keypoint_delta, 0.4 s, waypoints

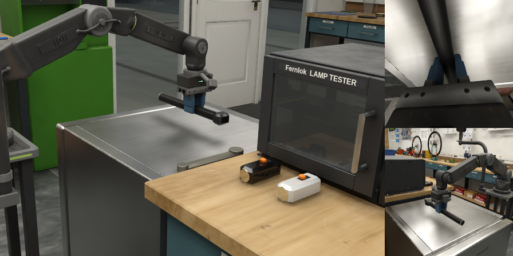R 17 402 1422, 0 100 0, -78 0 -62, 26. Camera 457, 1 31 95, 100 -3 0

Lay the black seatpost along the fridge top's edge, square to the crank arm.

R430476354478500483519500515
